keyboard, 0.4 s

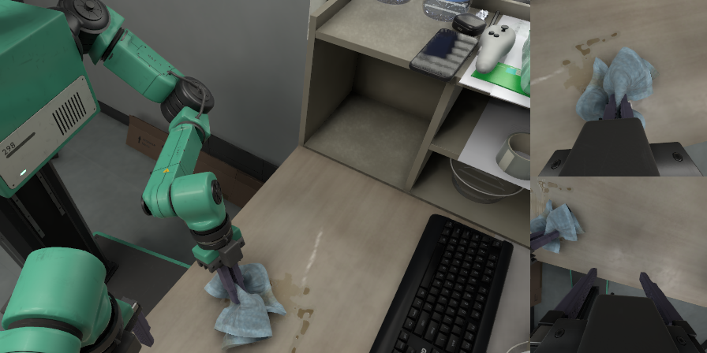R -176 556 155, 0 100 0, -37 0 -93, 80. L -48 712 337, 25 92 -30, -67 -6 -74, 6. Camera 739, 0 75 66, 100 0 0

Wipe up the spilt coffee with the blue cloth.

L> d44 w49 x1
